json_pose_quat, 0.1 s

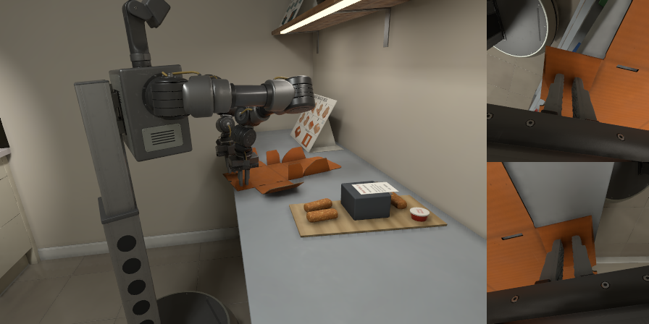R 362 -57 22, 2 20 -98, -99 14 0, 14. L 382 99 24, -3 -20 -98, 99 -13 0, 14. Base. Camera -137 -1092 490, 42 85 -31, 88 -46 -8
{"right": {"position": [0.362, -0.057, 0.022], "rotation": [0.075, -0.653, 0.751, 0.068], "gripper": 0.014}, "left": {"position": [0.382, 0.099, 0.024], "rotation": [0.067, 0.749, 0.654, -0.078], "gripper": 0.014}, "base": [0.000, 0.000, 0.000]}

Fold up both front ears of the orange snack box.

{"right": {"position": [0.359, -0.088, 0.056], "rotation": [0.053, -0.655, 0.752, 0.046]}, "left": {"position": [0.395, 0.094, 0.070], "rotation": [0.057, 0.750, 0.655, -0.068]}}
